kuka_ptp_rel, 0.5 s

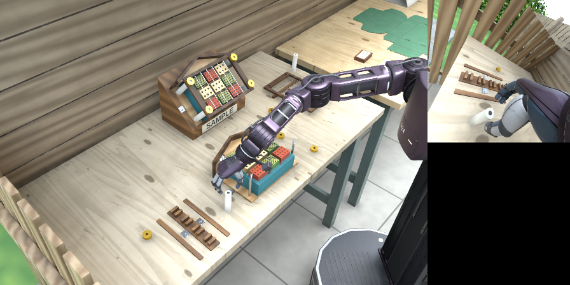R joints 83 2 -90 52 60 -57 45, 657 74 110, 0 0 -100, 97 25 0, 44, tips 13 11 104, 20 67 105, 6 68 105, -8 34 55, -18 33 49. Torso joints 660. Base. Camera 718 924 1076, -1 -74 -67, -100 2 0

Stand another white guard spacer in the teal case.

PTP_REL {A1 -2.71, A2 -0.83, A3 -0.46, A4 -2.35, A5 -1.64, A6 2.58, A7 -0.22}
GRIP(31.8)
SET_thumb({thumb_x 0.0, thumb_y 6.9, thumb_z -0.3})
SET_index({index_x 0.0, index_y -6.9, index_z 0.1})
SET_middle({middle_x 0.0, middle_y -7.1, middle_z 0.0})
